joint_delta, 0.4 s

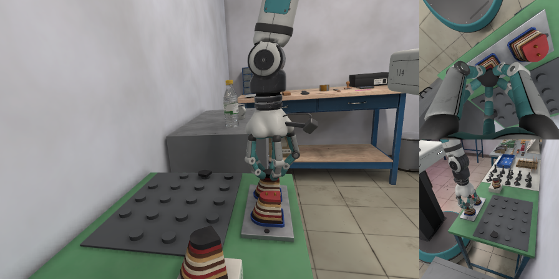R joints 10 31 134 0 15 -10, 412 -60 71, 0 0 -100, 100 1 0, 32, tips 0 -24 146, 23 -7 146, 14 19 146, -14 19 146, -23 -7 146. Torso joints 651. Base. Camera 417 496 303, 23 -94 -26, -97 -21 -9

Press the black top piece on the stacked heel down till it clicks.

R500503500500497501508t500495500i505499500m503503500r497504500l495499500 B500500500
